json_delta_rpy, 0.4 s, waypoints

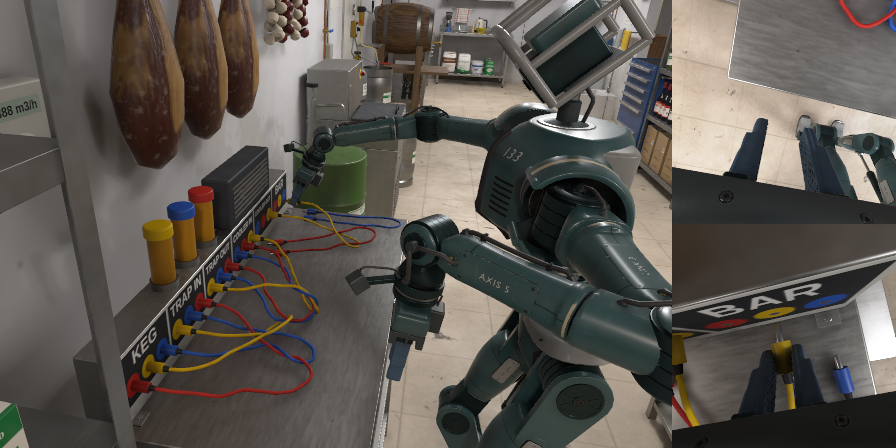R 647 -385 67, 41 1 -91, 0 -100 -1, 16. L 286 379 142, 14 0 -99, 1 -100 0, 32. Base. Camera 273 1003 647, 16 -90 -42, -98 -19 3

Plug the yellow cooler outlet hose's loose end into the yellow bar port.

{"right": {"position": {"x": 12.6, "y": -0.9, "z": -1.4}, "grip": 0.00}, "left": {"position": {"x": 0.1, "y": 0.0, "z": -0.1}}, "base": {"forward": -0.2, "left": 0.0, "turn_left": 0.0}}
